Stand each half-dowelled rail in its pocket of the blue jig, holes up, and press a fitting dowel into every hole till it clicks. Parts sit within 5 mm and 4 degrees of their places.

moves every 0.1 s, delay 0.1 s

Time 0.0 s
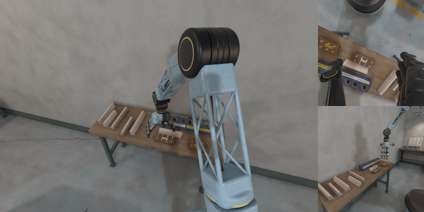C540 R507688415500600501401500487152t500408676i530590678m500590678r470590678e533533342

hold
Ri500503499r500503499
Ri500513494r500513494
Ri500520490r500520490
Ri500528482r500528482
Ri500522485r500522485
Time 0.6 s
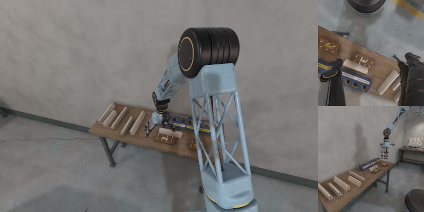C540 R507688415500600501401500487152t500408676i530609669m500590678r470609669e533533342

Ri500515489r500515489
Ri500508494r500508494
hold
hold
R500500500500503500500t500504500m500497500
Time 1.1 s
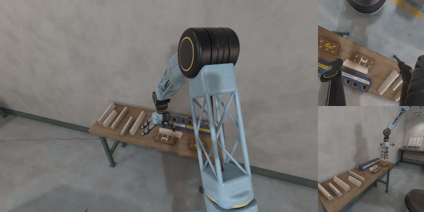C540 R507688415500600501401500487152t500407676i530624658m500590678r470624658e533533342

R500500500500509500500t500507500m500493500
R500500500500510500500t500510500m500490500
Rt500511500m500489500
Rt500510499m500490499
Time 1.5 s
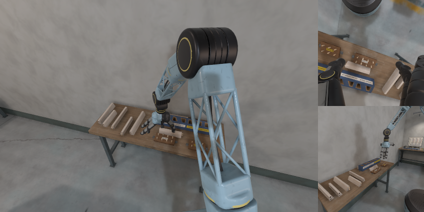C540 R507688415500600501400500497139t500417676i530624658m500580679r470624658e532533342

Rt500508499m500489499
Rt500507499m500489499
Rt500506500m500489500 B500500501
Rt500507500m500489500 B501500506
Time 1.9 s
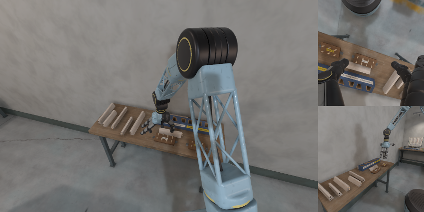C540 R507688415500600501400500497117t500426676i530624658m500566678r470624658e531533342

Rt500507500m500489500 B502500513
Rt500508500m500489500 B503500522
R499500500t500509500m500488500 B504500530
Rt500509500m500488500 B506500537
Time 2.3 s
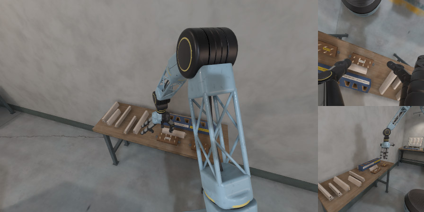C540 R507688415500600501400500497099t500433676i530624658m500555678r470624658e533533342

R499500499t500509500m500488500 B507500544
Rt500509500m500488500 B507500552
R499499499t500509500m500488500 B508500559
Rt500509500m500488500 B509501564
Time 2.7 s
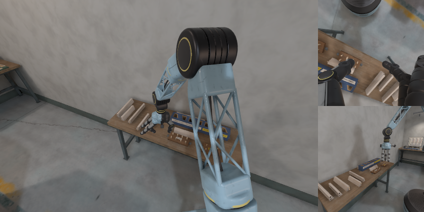C540 R506688414500600501400500497075t500442676i530624658m500541678r470624658e533533341

R499500501t500509500m500495500 B510501569
Rt500511500m500496500 B511501573
Rt500512500m500498500 B512501577
Rt500512500 B512501580
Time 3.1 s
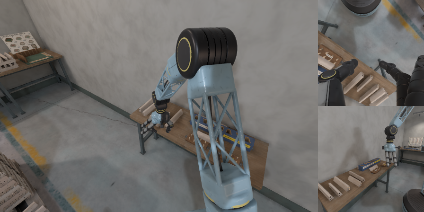C540 R506688415500600501400500497055t500454676i530624658m500532678r470624658e531533341

R500500499t500512500 B512501582
Rt500505499i500500499m500491498r500500499 B512501584
Rt500501500i500501499m500500501r500501499 B512501585
Rt500502500m500501501 B512501584
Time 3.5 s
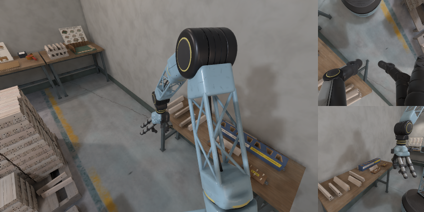C540 R506688414500600501400500497041t500463676i530622660m500527677r470622660e531533341

Rt500506499i500503498m500495499r500503498 B512501583
Rt500516496i500499501m500479493r500499501 B512501581
Rt500502500i500502498m500502500r500502498 B512501578
Rm500508502 B511501575
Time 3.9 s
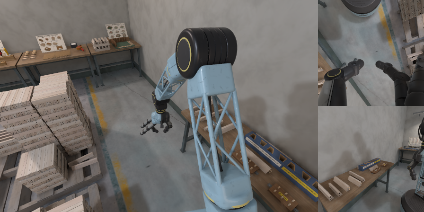C540 R506688414500600501400500497022t500472674i530623659m500517674r470623659e531533341

B510501571
Rt500497501i500503497r500503497 B510501566
Ri500503497r500503497 B509501560
R501500501 B508501554
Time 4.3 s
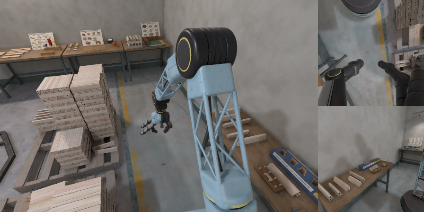C540 R506688414500600501400500497040t500467676i530622659m500531678r470622659e533533341

B507501547
B506500540
R501500500 B504500532
B503500525
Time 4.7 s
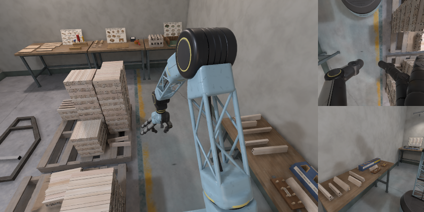C540 R506688415500600501400500497040t500467676i530622659m500531678r470622659e531533341

B502500517
R502500501 B502500509
B503500499
B509500488
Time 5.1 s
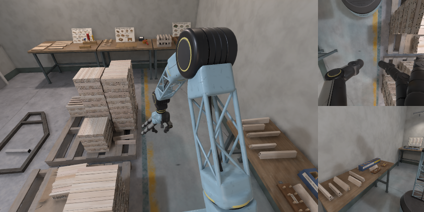C540 R507688415500600501400500497040t500467676i530622659m500531678r470622659e532533342

B518500475
B528499463
R501501502 B536499452
R502500501 B543498443
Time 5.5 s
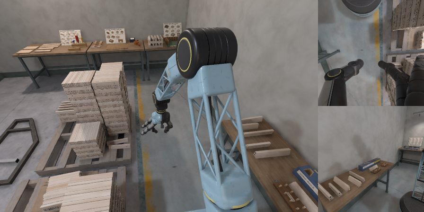C540 R507688415500600501400500497040t500467676i530622659m500531678r470622659e532533342

B549497436
R502501501 B555497429
B559496426
B561496421
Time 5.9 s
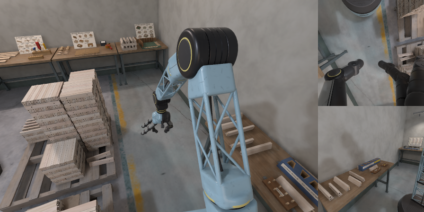C540 R507688415500600501400500497040t500467676i530622659m500531678r470622659e532533342

B562495420
B562495422
R501499500 B560496425
B556496430
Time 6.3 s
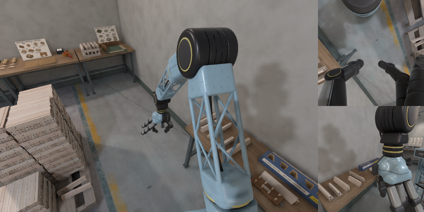C540 R508688415500600501400500497040t500467676i530622659m500531678r470622659e530533338

R500499499 B551496434
B545497442
B538498453
R498499498 B531498463
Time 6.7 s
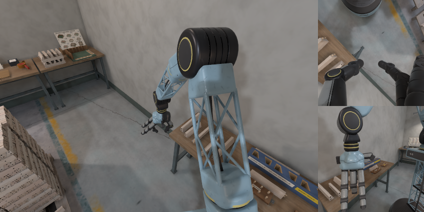C540 R507688415500600501400500497040t500467676i530622659m500531678r470622659e532533341

B522499473
B513499485
R498499498
hold
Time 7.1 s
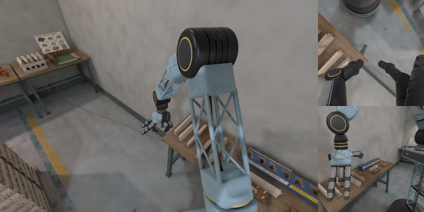C540 R507688415500600501400500497040t500467676i530622659m500531678r470622659e532533341

hold
hold
R510501498501501501500 B500500500
R522503495502502501500
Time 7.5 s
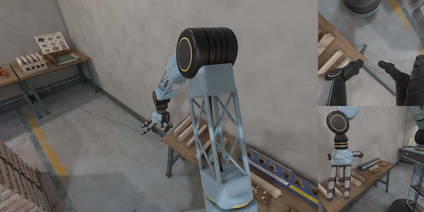C540 R508688414499600501400500497040t500467676i530622659m500531678r470622659e533533341

R542506491503504502500
R556508488504506504500
R563508487504507505500e537491492
R562508487504506504500
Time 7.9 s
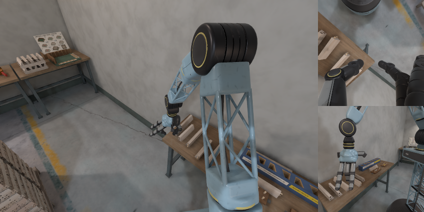C540 R528691410495600506400495505040t500467676i530622659m500531678r470622659e544530339

R556508488504505503500
R551507489504505503500
R549506489504505503500
R545507490503505503500
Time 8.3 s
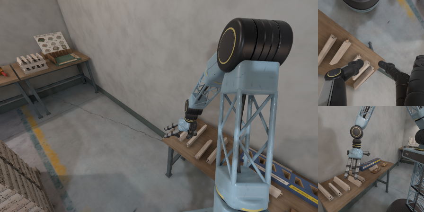C540 R549694406492599513401490512040t500467676i530622659m500531678r470622659e559528336

R543506491503505503500
R543506491503504504500
R545506490503504504500e539503492
R551508489503505504500e538504492
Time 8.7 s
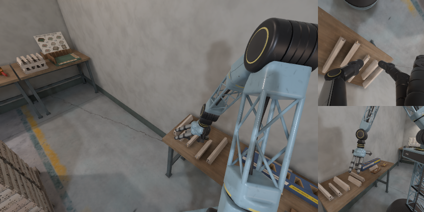C540 R565696403488598517402485516040t500467676i530622659m500531678r470622659e572529334

R555508489503506504500e540505490
R553507490503506504500e541507489
R548507490503505504500e539507488
R543507491503504504500e540508486
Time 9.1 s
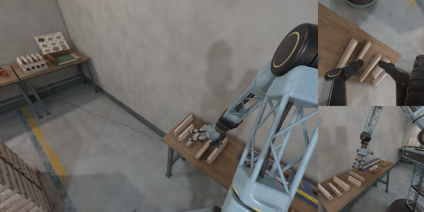C540 R586700398484596522405479523040t500467676i530622659m500531678r470622659e588531331

R543506491503504504500
R546506491503505504500
R546507490503505504500
R549508490503505504500
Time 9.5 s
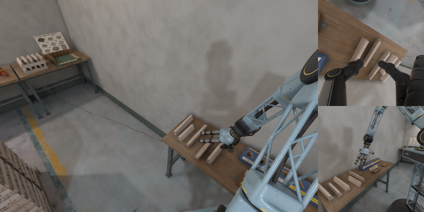C540 R607703394480594527408472529040t500467676i530622659m500531678r470622659e609536322

R554508489504505504500
R559509488504506505500
R565509486504506506500e545522471
R569510486504506506500
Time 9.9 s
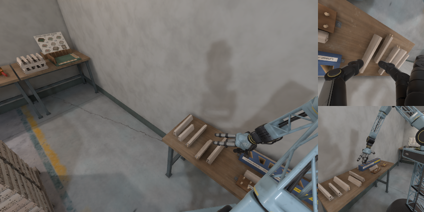C540 R630706389476591533413465534040t500467676i530622659m500531678r470622659e628544311

R571511486504507507500
R570511485504507507500
R570511485504507507500e536531477
R570511486504507506500r500504496
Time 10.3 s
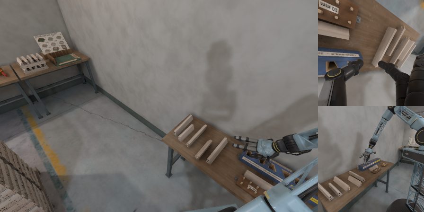C540 R659710383471587540420455540040t500467676i530622659m500531678r470622659e644556301

R570511486503506506500
R571512485503506507500
R570512485503506507500i500504496
R570513485504507507500
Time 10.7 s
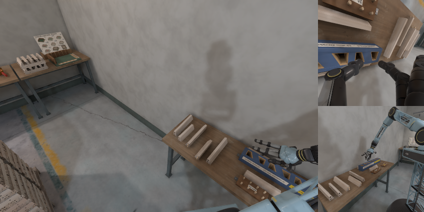C540 R688715378465582546429445544040t500467676i530622659m500531678r470622659e657571294

R570513485504507507500e526548489
R568513485503506507500
R564513487503506506500
R559513487502506506500
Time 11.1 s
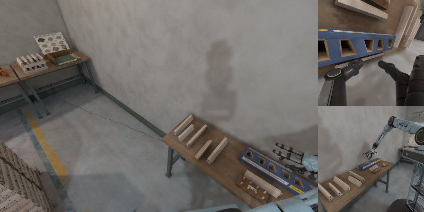C540 R715720371461576552439436547040t500467676i530622659m500531678r470622659e667592290

R549512489502505505500
R537510494502503504500
R521510500
R509510505501502500500
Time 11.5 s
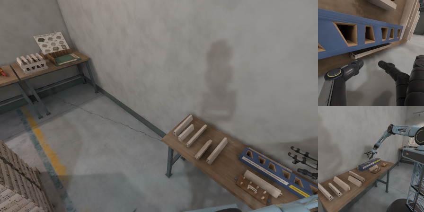C540 R731724368459572556445432548040t500467676i530622659m500531678r470622659e671612290

R502509507
R500506505
R500502503
R500500502500500500500
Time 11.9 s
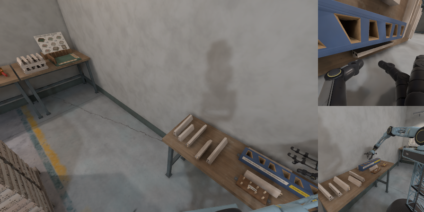C540 R732727370460572556445432548040t500467676i530622659m500531678r470622659e672614291

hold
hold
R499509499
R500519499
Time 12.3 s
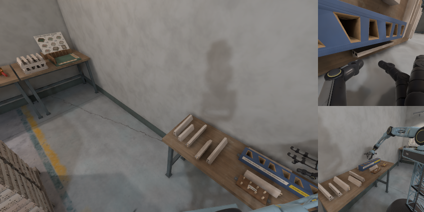C540 R732727371459572556445432548040t500467676i530622659m500531678r470622659e672615292

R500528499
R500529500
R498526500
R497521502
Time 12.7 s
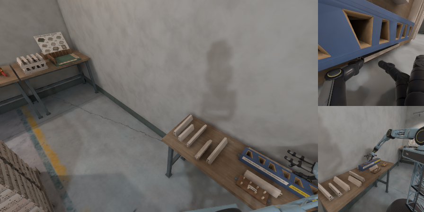C540 R732739370459572556446431548040t500467676i530622659m500531678r470622659e672625292

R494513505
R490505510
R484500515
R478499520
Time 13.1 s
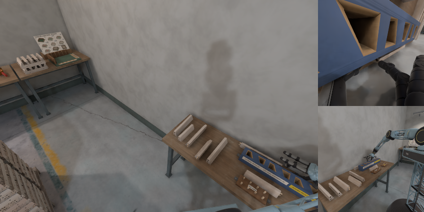C540 R729742373459572556445431548040t500467676i530622659m500531678r470622659e672627293

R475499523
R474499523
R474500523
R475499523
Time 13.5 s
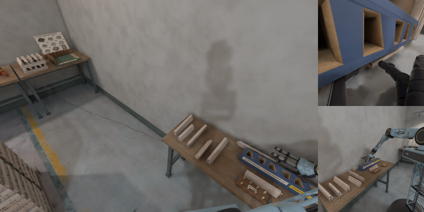C540 R719742382460572556445432548040t500467676i530622659m500531678r470622659e671620296

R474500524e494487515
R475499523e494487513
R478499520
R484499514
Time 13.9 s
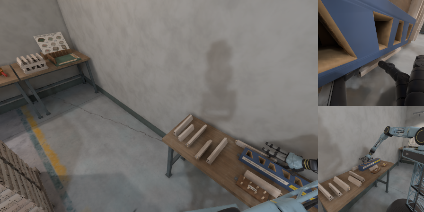C540 R708742392460572556445432548041t500467676i530622659m500531678r470622659e669614302

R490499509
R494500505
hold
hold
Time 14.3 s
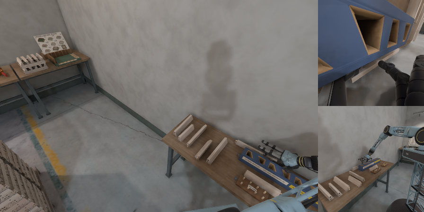C540 R705742395460572556445432548041t500467676i530622659m500531678r470622659e668613304

hold
R505498495
R510498489
R515497484500500499500
R516497483501500498500
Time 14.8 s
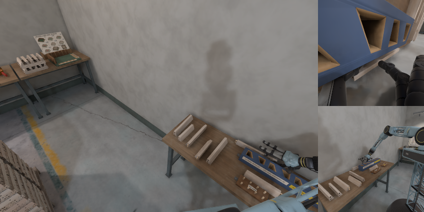C540 R707742393460572556445432548041t500467676i530622659m500531678r470622659e669613302

R516497484502501495500
R516498488503501492500
R514499497504502491500
R512500504504502490500
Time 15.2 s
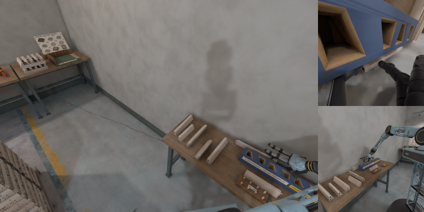C540 R714741387465573558441434547041t500467676i530622659m500531678r470622659e670612297

R509501509504501491500
R507501510503501493500
R502501509502501496500
R497500508
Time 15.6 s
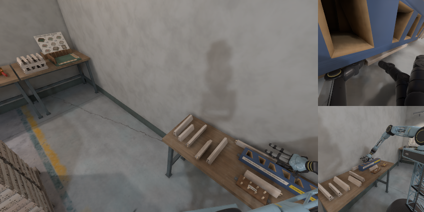C540 R719741390475574563434439545041t500467676i530622659m500531678r470622659e670612294

R494499506
R493500506
R489500509
R485500513
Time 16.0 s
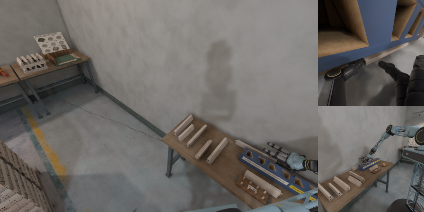C540 R716741393476573563434440545041t500467676i530622659m500531678r470622659e670611295

R483499515
R483499515
R482499515
R482499515e496494509
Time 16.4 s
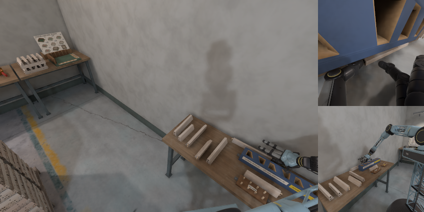C540 R711741398476573563434440545041t500467676i530622659m500531678r470622659e669609297

R482500515e496495510
R483500515e496495509
R482500515
R483499514
